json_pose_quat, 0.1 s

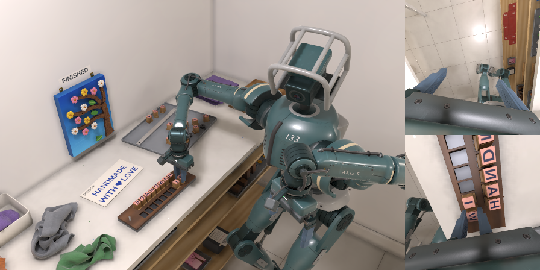R 380 -268 846, 1 0 -100, 42 -91 0, 21. L 369 348 1164, 0 0 -100, 0 -100 0, 110. Base. Camera 866 832 1927, -38 -71 -59, -88 48 -1
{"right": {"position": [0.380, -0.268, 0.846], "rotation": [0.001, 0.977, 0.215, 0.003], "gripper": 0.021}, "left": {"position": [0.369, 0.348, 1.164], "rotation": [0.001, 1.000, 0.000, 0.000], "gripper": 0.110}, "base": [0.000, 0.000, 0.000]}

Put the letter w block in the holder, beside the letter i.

{"right": {"position": [0.380, -0.267, 0.840], "gripper": 0.013}}
